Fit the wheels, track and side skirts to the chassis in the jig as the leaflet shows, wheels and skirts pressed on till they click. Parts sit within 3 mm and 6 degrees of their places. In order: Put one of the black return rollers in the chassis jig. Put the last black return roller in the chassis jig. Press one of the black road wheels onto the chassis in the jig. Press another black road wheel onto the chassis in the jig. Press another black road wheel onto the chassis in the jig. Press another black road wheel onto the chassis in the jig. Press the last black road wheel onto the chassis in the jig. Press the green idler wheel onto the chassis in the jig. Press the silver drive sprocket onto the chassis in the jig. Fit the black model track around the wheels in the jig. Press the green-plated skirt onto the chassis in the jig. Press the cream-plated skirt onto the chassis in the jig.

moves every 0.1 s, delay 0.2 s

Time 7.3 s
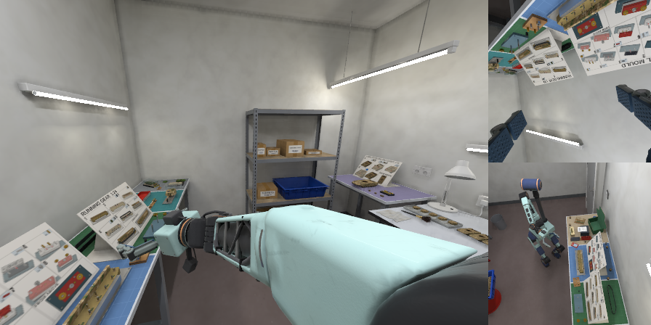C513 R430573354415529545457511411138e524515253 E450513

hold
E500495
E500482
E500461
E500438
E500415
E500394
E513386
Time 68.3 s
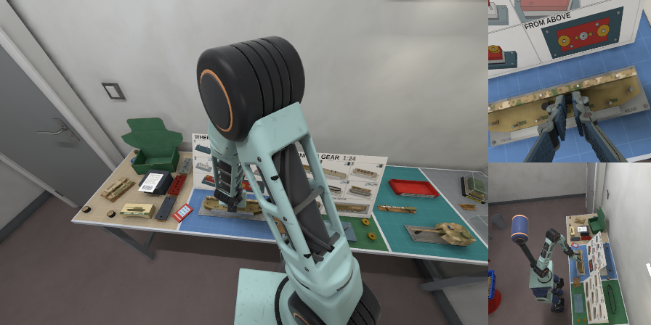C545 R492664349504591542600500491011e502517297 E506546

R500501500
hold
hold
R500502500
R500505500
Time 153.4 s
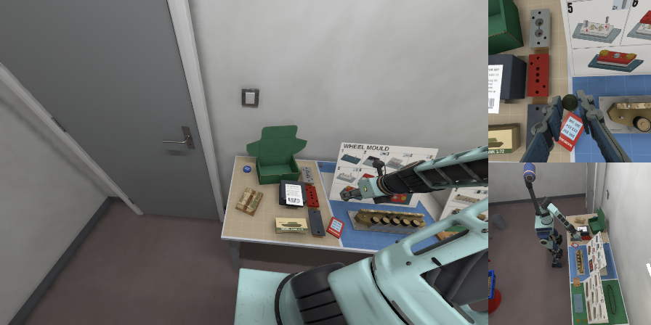C545 R615646345494592539599501514024e587515271 E506546

R536520482510500501500
R526521487510503501500
R517519492509504501500
R509511497
hold
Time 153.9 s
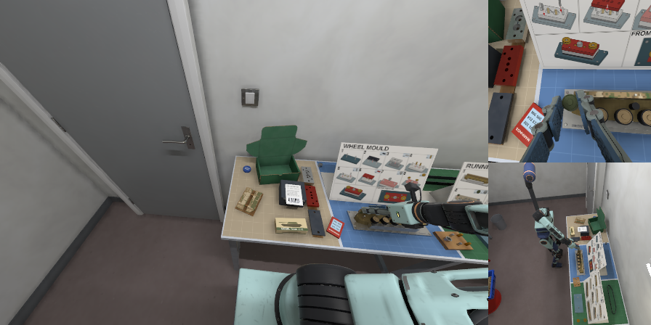C545 R635655335490584553598500518024e607531251 E506546

R499500500500500500500
hold
hold
R501507499
R502513499
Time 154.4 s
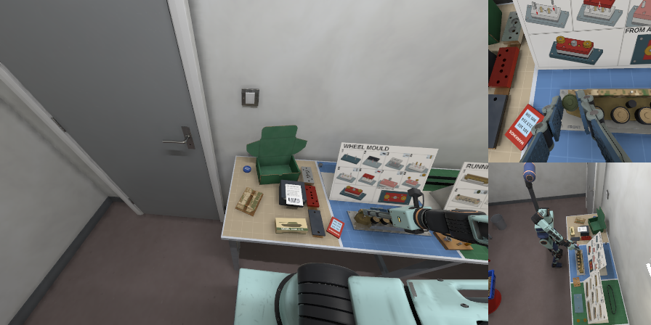C545 R637657334491583555599500517024e610535246 E506546

R502513499
R500508499
R500506500
R500505500
R500505500
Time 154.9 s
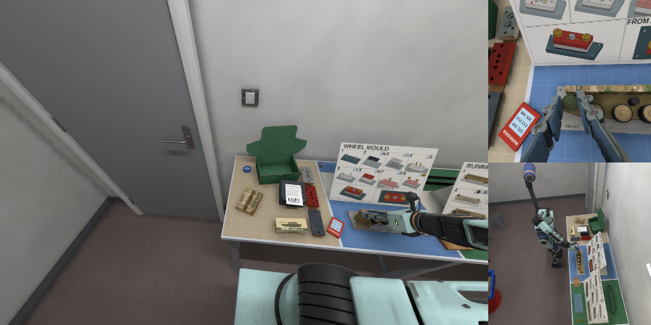C545 R637662334491583555599500517024e612539246 E506546

R500504500
R500503500
hold
hold
hold
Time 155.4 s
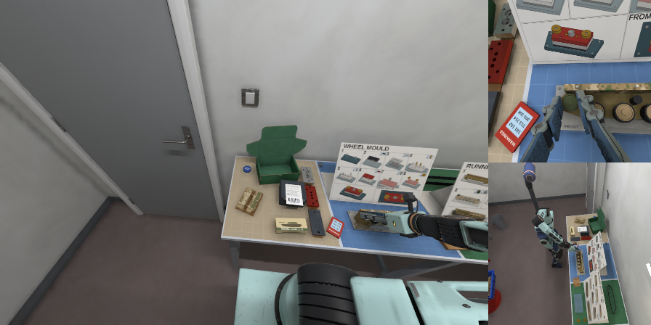C545 R637664334491583555599500517024e614541246 E506546

R500500500500500500510
R500500500500500500506
hold
hold
R500498500
R500494500
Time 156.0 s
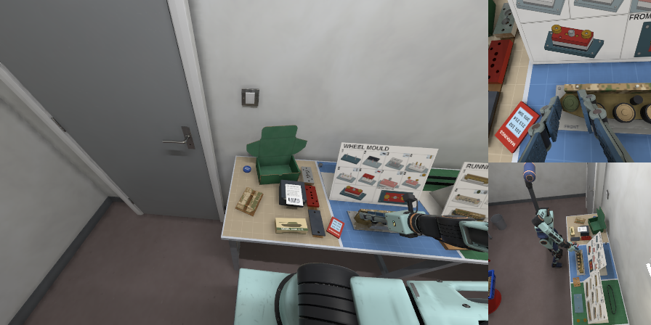C545 R637664334491583555599500517031e614541246 E506546

R500492500
R500493501
R499496502500500500479
R499498503
R500500503
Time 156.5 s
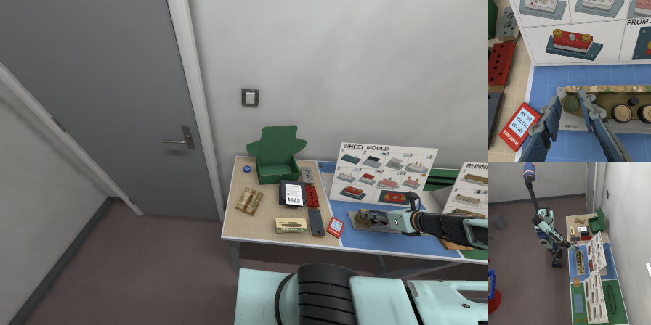C545 R637661334491583555599500517031e612539246 E506546

R500503501
R500505500
R500506500
R500507500
R500507499
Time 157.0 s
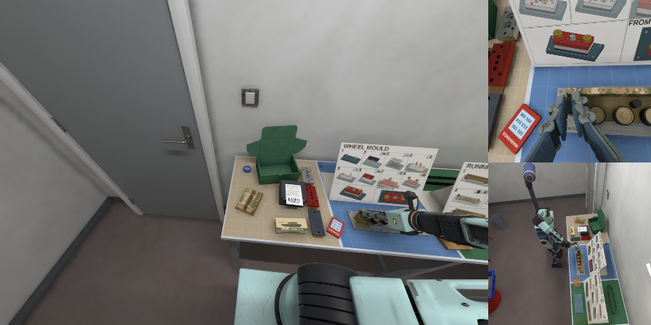C545 R637662335491583555599500517009e613539247 E506546

R500510499
R500511500
R500512500
hold
R500508500
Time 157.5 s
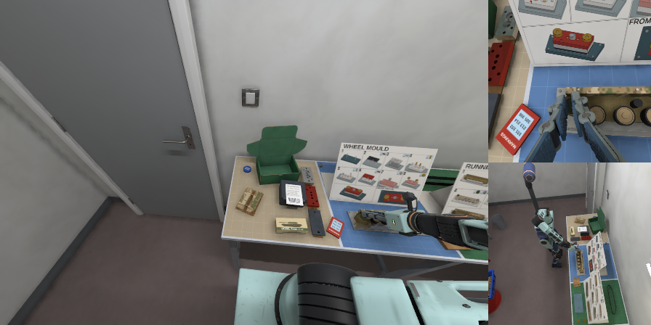C545 R637663336491582556599499517009e614541247 E506546

R500501500
R500497500
R500497500
hold
hold
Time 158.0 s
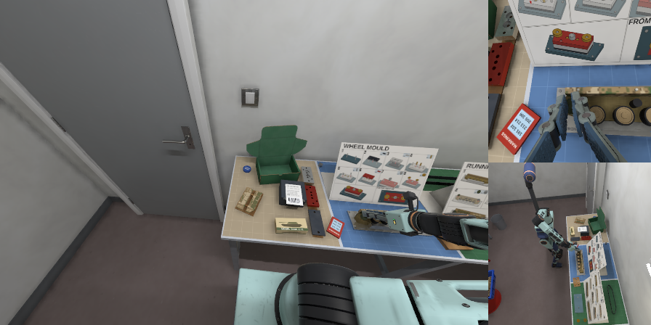C545 R637662335491583555599500517009e613540246 E506546

hold
R498487501
R495475503499501500529
R483473508492508500500
R470476515486516501500
R463479521485519500500e445452563
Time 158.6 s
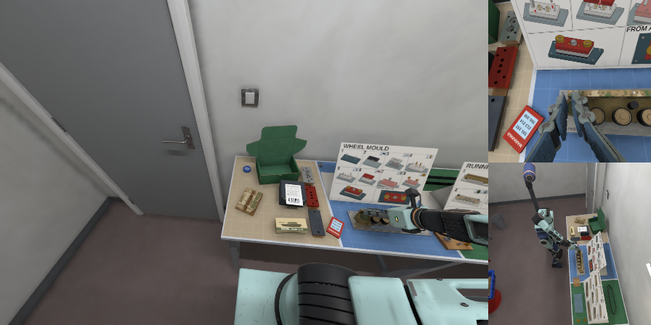C545 R636657336491583555599500516010e610535247 E506546

R462482523486518499500e445464557
R463486523491518499500e450475546
R465490526497519499500e456483536
R466494526500520499500e460489531
R469497525502518499500e462492529
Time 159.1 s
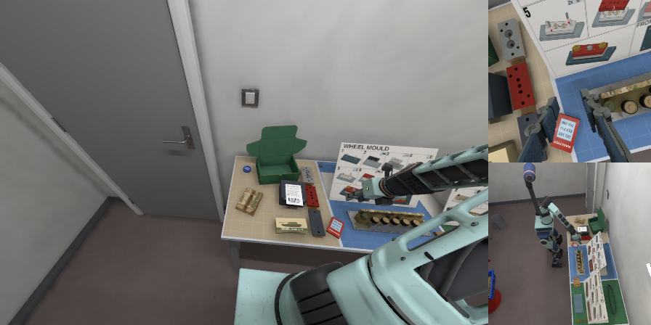C545 R617646346506593536599500484038e583513275 E506546

R472498523502515499500e463495527
R475498521501514499500e462497526
R475497521501514498500e460499525
R476498522502514498500e459502524
R478499523503514498500
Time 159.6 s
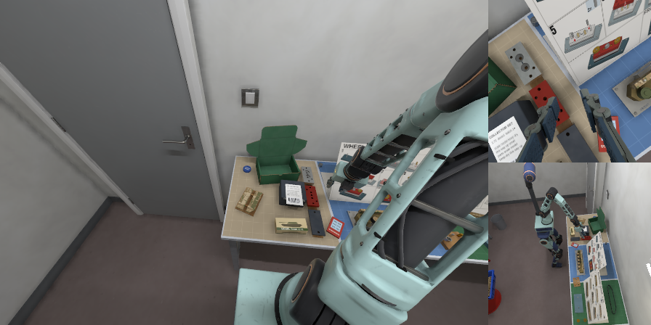C545 R601644359519592534588499453038e562509291 E506546

R479499523502514498500
R479499525502515498500e459510523
R484503536502515498500e465517528
R492508548502514498500e471527536
R503513552502510499500e486531538
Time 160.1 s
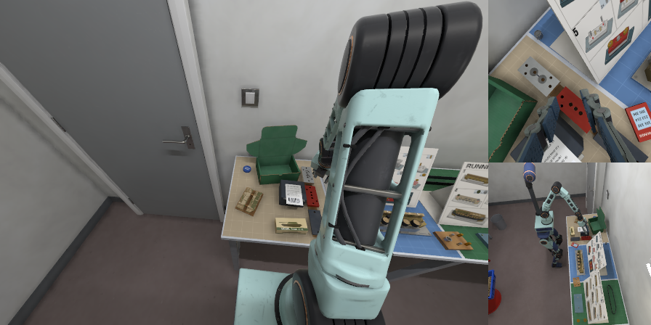C545 R588643372530590531573499431038e540512303 E506546

R514516549502505499500e502532536
R523517546501503499500e513533534
R526517544501502499500
R526518542502502499500
R527519538502503500500
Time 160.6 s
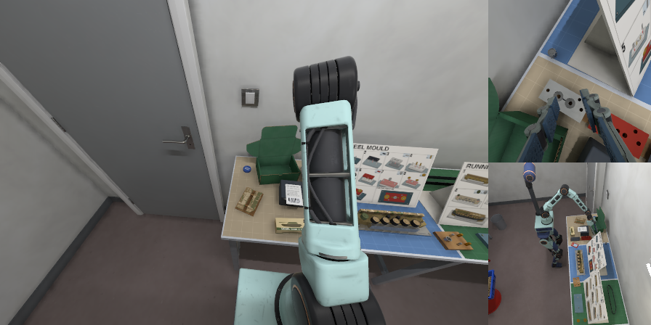C545 R592650398538589527560499420038e535529323 E506546

R526519531501504501500
R526518524500504502500
R525519519500504502500
R526520516500505502500
R523519513499505503500
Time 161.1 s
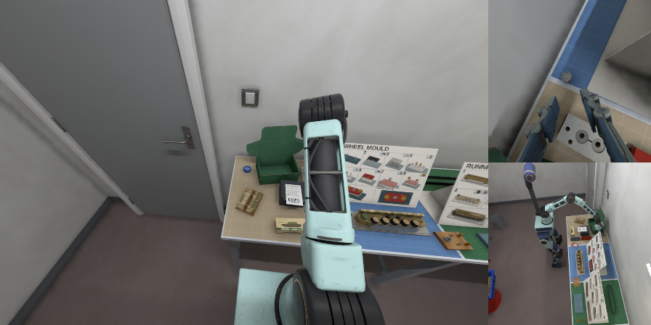C545 R606660417539589524554500416038e546549336 E506546

R519515511499504502500
R512509506
R504503502501501500500
hold
R500499500
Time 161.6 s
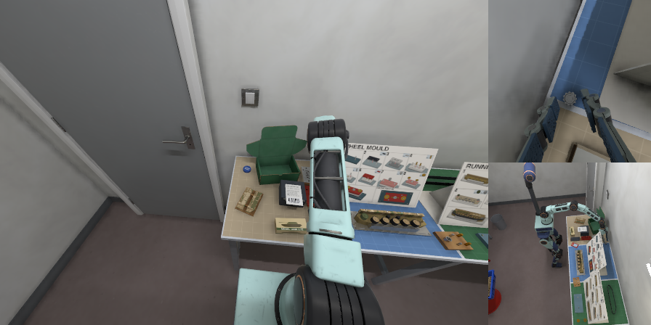C545 R617669424537591519547499412038e556566340 E506546

R500501500
R502506502
R504512503
R503516503
R501515501
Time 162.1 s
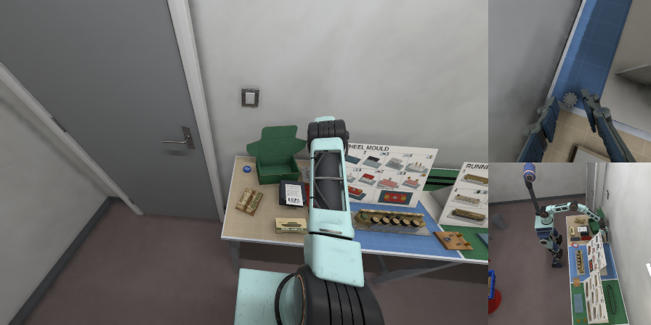C545 R617669425537591520547500412038e557567341 E506546

R500509500
R500503500
hold
R500499500500500500461
R500500500
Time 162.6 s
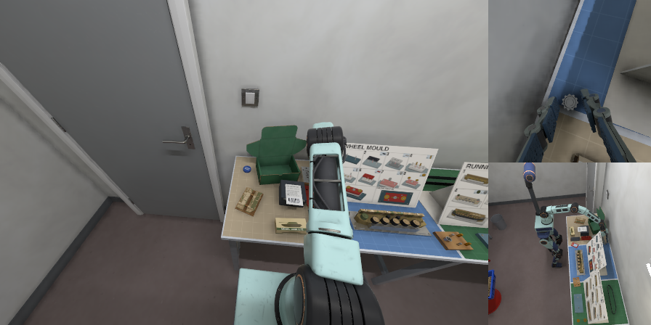C545 R618675425537591520547500412038e558572342 E506546

hold
hold
hold
hold
hold
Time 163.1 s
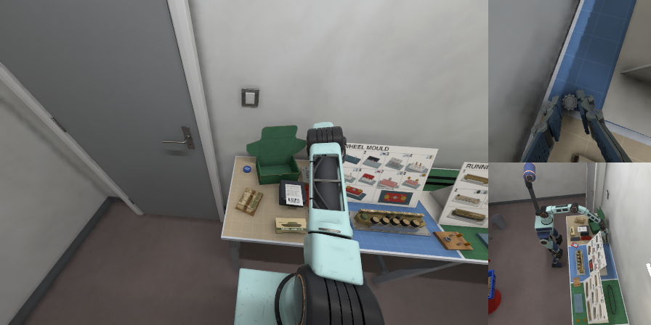C545 R618675425537591520547500412024e558572342 E506546

hold
R498490499
R495479497
R489472494500499500500
R483473489500498500500
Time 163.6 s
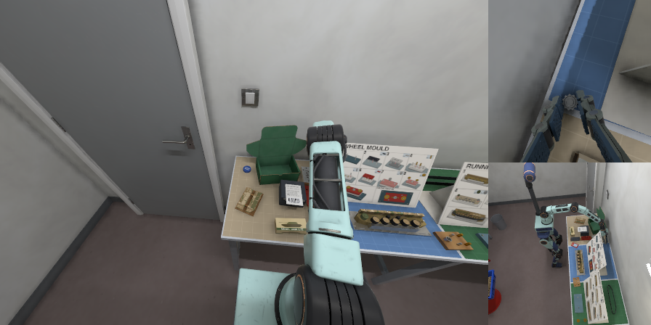C545 R617672425538590520547500412024e557570341 E506546

R474472483501495498500
R467472477501492497500
R467475468500491498500
R471480459498491501500
R475483451496491503500
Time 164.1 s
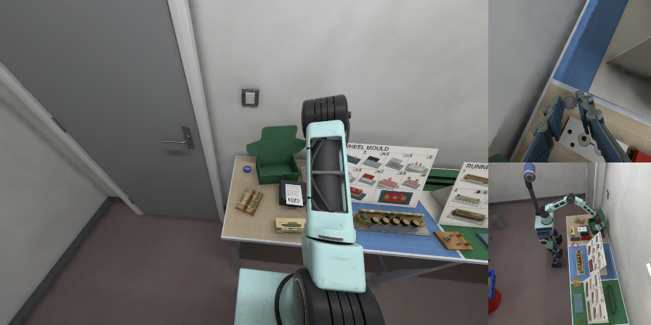C545 R604657416538589526555501417024e547548335 E506546

R477485447495492504500
R480487446495492504500
R484487444495491505500
R493487442495491505500
R504489443495491505500
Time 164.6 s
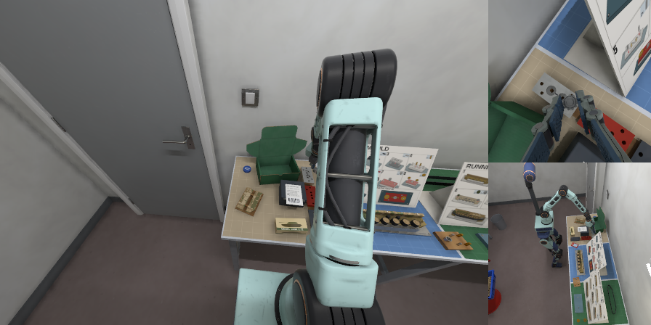C545 R591648388529592527569500428024e542523317 E506546

R519493448496490504500
R533495453498489502500
R545498461500490501500
R551500469500491501500
R554501473500492501500
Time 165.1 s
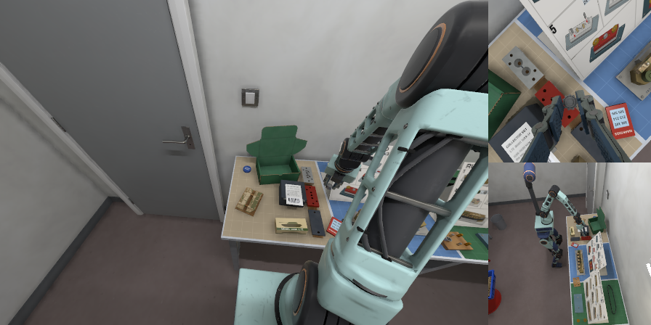C545 R600644359520594527582500442024e556510295 E506546

R555501474500492500500
R555501475501492500500
R555502475501493500500
R555503476501492499500
R556502477501492499500
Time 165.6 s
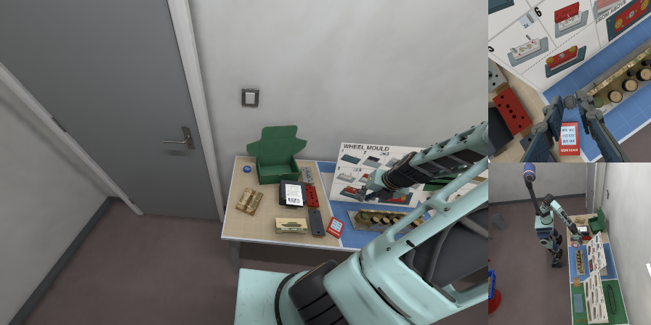C545 R630644345514594530590501456024e581513279 E506546

R557503480502494499500
R558504483503497499500
R559504487503499498500
R559504490503500498500
R559505491503500498500
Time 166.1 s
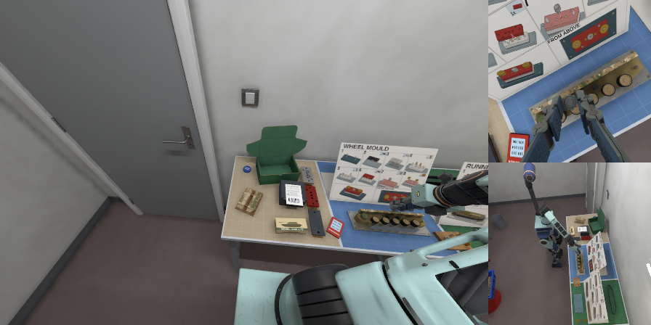C545 R661645334512593534594501466024e600524266 E506546

R558506492503501498500
R552511495503501498500
R543518496503501498500
R528522497
R515521499
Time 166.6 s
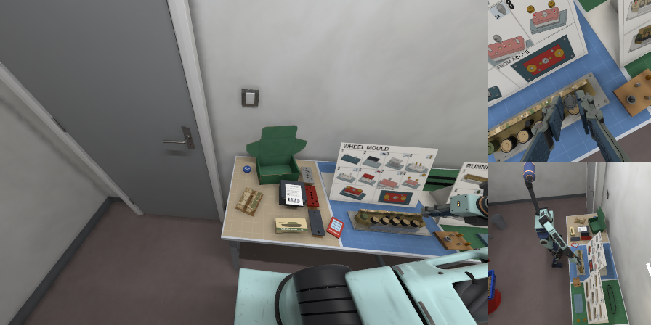C545 R692650330513591539594501466024e615544262 E506546

R506513501500500498500
hold
hold
hold
R499505500
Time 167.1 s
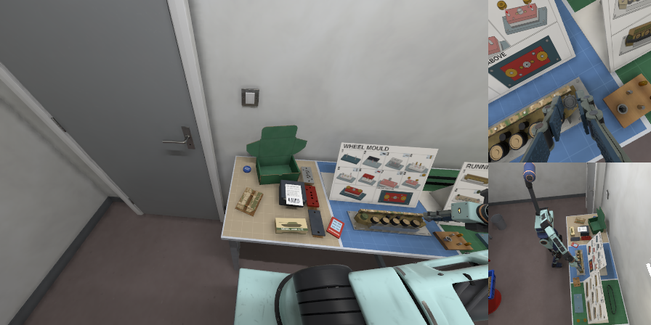C545 R698657329515590540594500466024e620554263 E506546

R499510501
R500510501
R500507500
R500505500
R500506500
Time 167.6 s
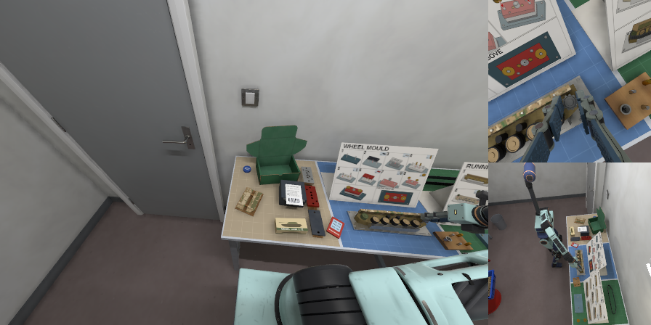C545 R698660330515590540594500466024e621555263 E506546

R500506500
R500507500
R500508500499500501500
hold
hold
